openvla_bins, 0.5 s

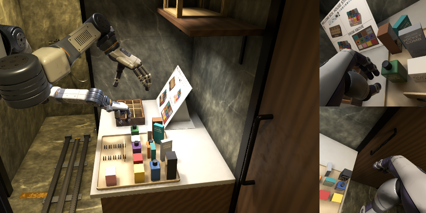R -101 -79 845, -1 88 47, 100 5 -6, 96, tips 15 -12 123, 21 106 124, 4 106 125, -13 107 122, -28 104 102. L -187 79 1247, 13 82 56, -80 42 -43, 13, tips 15 -33 124, 24 -61 126, 6 -61 125, -10 -40 66, -22 -39 59. Base. Camera 772, 1 -88 -47

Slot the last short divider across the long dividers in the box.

128 128 128 128 128 128 255 128 128 128 128 128 128 128 128 128 128 128 128 128 128 128 129 157 73 130 192 152 35 128 128 128 128 128 128 128 128 128 128 128 128 128 128 128 128 128 128
